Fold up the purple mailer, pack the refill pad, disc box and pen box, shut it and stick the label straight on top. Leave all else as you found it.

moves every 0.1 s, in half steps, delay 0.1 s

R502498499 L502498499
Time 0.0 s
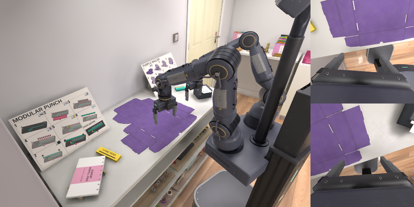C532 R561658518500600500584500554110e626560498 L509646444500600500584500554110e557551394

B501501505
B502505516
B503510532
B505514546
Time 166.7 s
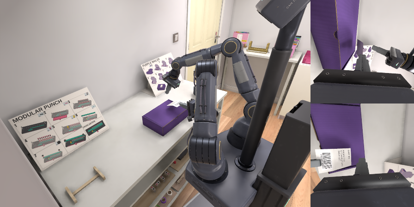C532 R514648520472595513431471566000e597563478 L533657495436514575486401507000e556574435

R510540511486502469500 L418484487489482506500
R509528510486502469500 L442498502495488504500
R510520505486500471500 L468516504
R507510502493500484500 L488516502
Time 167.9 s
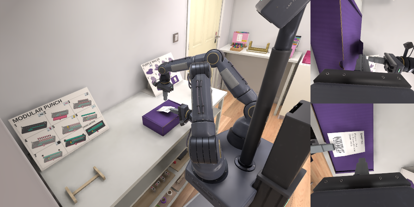C532 R510659514500600500427500568000e579577482 L519665493428516568489401511000e550578440

R465542457 L504522494
R481546475
R494540489 L501502497
R501534497 L501498497
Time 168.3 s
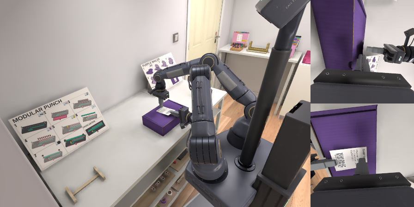C532 R503668507500600500427500569000e572581479 L519669492428516568489401511000e551583443

R501526497 L501498497500500500514
R501514497 L501496497
L501494497
L501492497
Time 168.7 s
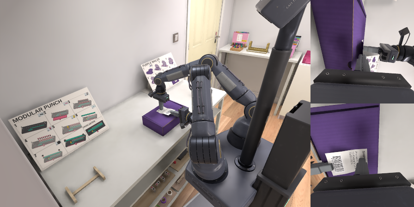C532 R504672507500600500427499569000e571582480 L519669492428516568489401511002e551583443

L504492494
L511492488e513492494
L520492479
L530484463
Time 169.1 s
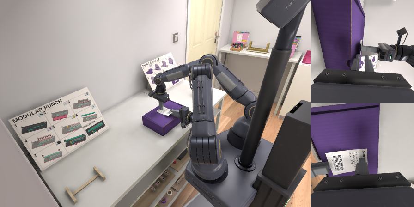C532 R504672507500600500427499569000e571582480 L521667491428516568489401511014e552581442

R501502497 L532474443497500499500
R506492494 L507470426490500489500
R515482487 L473472416481500479500
R522484476 L449474414477498474500
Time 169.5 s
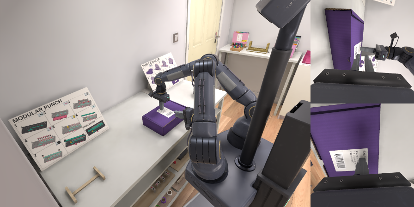C532 R504672506500600500427500569000e571582480 L524662478430523567483403516014e553574436

R525498473 L439478415475498475540
R519512481 L440480421475500475540
R511516490 L445482429475500475540
R510498491e501492491 L458488442475498475540
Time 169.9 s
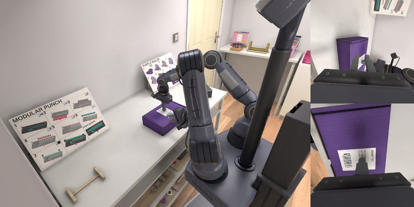C532 R509672502500600500427500568000e575577479 L512658460437548560465412533027e534557413

R515480487 L471492457477498476500
R523484480 L488494477486500483500
R528498476
R522514482
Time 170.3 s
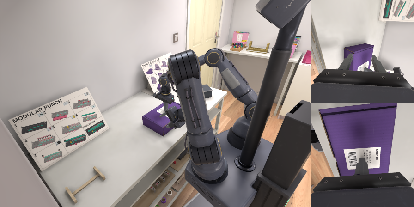C532 R512670498500600500427500568000e577574476 L506656453445565553453424544060e523550388

R510516492
R510500491
R514480485
R522484478
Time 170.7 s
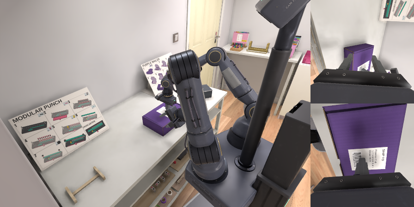C532 R514672496500600500427500569000e578572476 L506656453445565552453424544060e523550387

R528498476
R522512482
R510514491
R504490494
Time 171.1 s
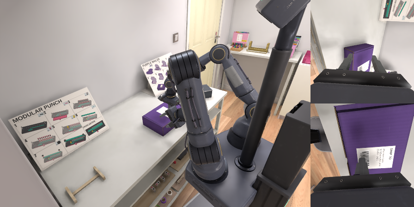C532 R519672492500600500427500569000e582569474 L506656453444565552453424544060e523550387

R504458499500500500540
R511430507500500500540
R519420521500500500540
R533434544500500500540
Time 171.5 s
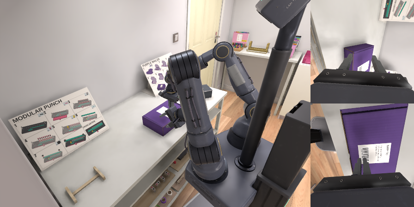C532 R521662493500600500427500568012e585566473 L506656453444565552453424544060e523550387

R542454564500500500540
R547466573500500500526
R550470574
R548474571
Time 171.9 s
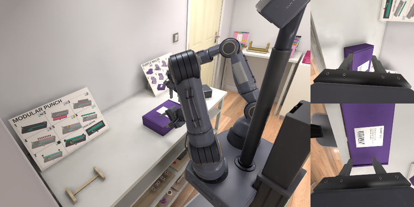C532 R529652507499600500427499568059e594563476 L506656453444565552453424544060e523550387

R544478565
R536482551
R524486536
R514492518
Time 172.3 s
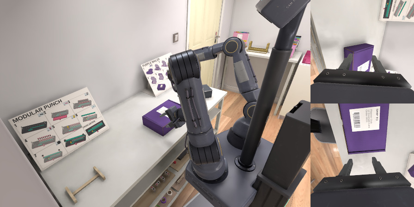C532 R538648520499600500427500568059e600563480 L506656453444565552453424544060e523550387

hold
hold
R499498498
hold
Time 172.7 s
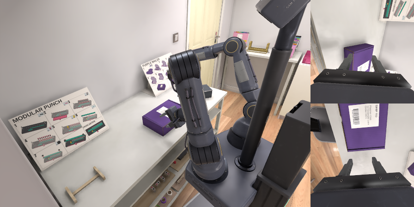C532 R539647522500600500427500568059e601563480 L506656453444565552453424544060e523550387

hold
hold
hold
hold
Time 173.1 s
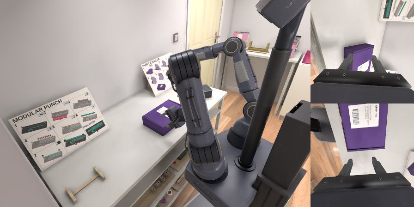C532 R539647522500600500427500568059e601563480 L506656453444565552453424544060e523550387

hold
hold
hold
hold
